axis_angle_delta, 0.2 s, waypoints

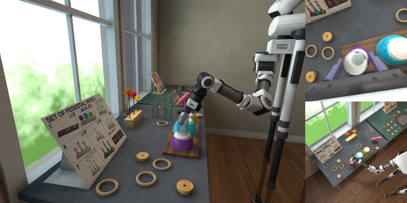R 607 558 936, 42 8 -90, 17 -99 0, 75. Base. Camera 362 1377 1255, 44 -86 -26, -89 -45 0

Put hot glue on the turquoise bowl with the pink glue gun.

position: -0.4 -0.1 3.4; rotation: -0.01 -0.01 -1.00 0.3
base: 0.1 0.0 0.0
